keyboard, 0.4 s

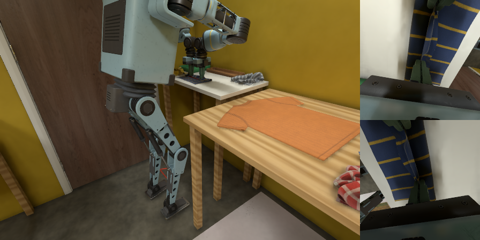R 127 304 1233, 0 100 0, 85 0 52, 2. L 63 303 1336, -1 100 0, -85 -1 -52, 2. Base. Camera 1127, -3 44 90, 100 6 0

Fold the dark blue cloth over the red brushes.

R> d3 r9 w2 z2 L> d3 r8 w2 z2
